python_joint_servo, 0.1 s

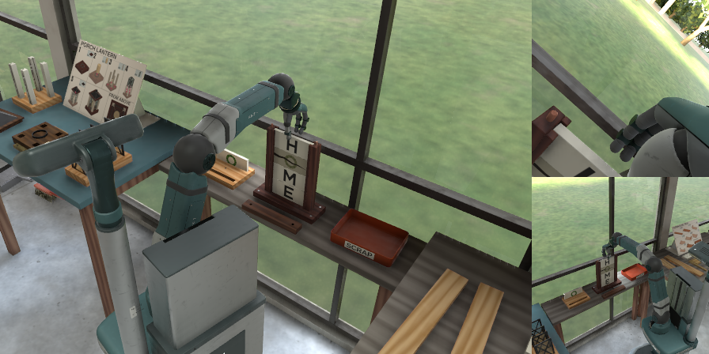R joints 77 13 77 54 1, 205 -561 292, 1 0 -100, 20 -98 0, 35, tips 15 21 124, 21 71 126, 4 72 125. Torso joints 413. Base. Camera -746 423 1118, 59 -54 -59, -66 -75 3
arm.servo_j([1.345, 0.222, 1.341, 0.934, 0.024])
arm.gripper.move(0.035)
arm.move_thumb(0.015, 0.021, 0.124)
arm.move_index(0.021, 0.071, 0.126)
arm.move_middle(0.004, 0.072, 0.125)
torso.move(0.413)
base.move(0.000, 0.000, 0.000)

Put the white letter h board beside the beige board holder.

arm.servo_j([1.345, 0.216, 1.413, 0.868, 0.025])
arm.gripper.move(0.033)
arm.move_thumb(0.015, 0.025, 0.124)
arm.move_index(0.021, 0.070, 0.126)
arm.move_middle(0.004, 0.070, 0.125)
base.move(0.000, 0.000, -0.001)
